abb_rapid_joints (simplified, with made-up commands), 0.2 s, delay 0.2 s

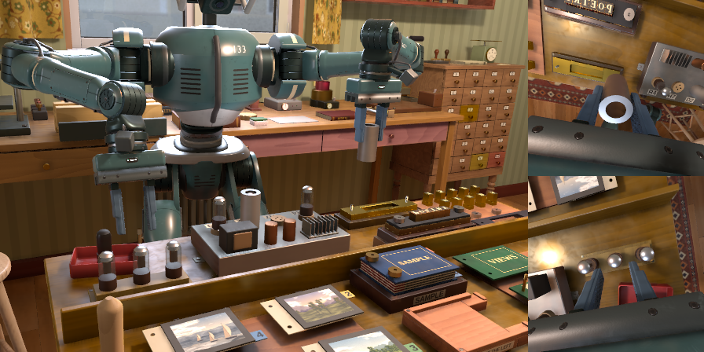R joints 95 40 -101 82 -96 66 -147, 606 -222 814, 33 6 -94, 18 -98 0, 39. L joints 100 56 -85 101 98 -101 57, 454 272 920, 0 0 -100, 17 -99 0, 39. Torso joints 253. Camera 1402 -241 1142, -92 27 -29, 27 96 4
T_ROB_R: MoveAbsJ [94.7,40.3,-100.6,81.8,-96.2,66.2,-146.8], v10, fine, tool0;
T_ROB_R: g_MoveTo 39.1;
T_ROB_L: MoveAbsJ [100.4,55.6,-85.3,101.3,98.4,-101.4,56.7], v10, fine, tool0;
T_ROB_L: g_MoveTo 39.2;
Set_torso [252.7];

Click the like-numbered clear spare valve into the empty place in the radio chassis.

T_ROB_R: MoveAbsJ [93.7,39.9,-100.9,81.3,-97.0,65.1,-146.6], v20, fine, tool0;
T_ROB_L: MoveAbsJ [100.3,55.6,-85.3,101.2,98.4,-101.4,56.7], v10, fine, tool0;
T_ROB_L: g_MoveTo 30.6;
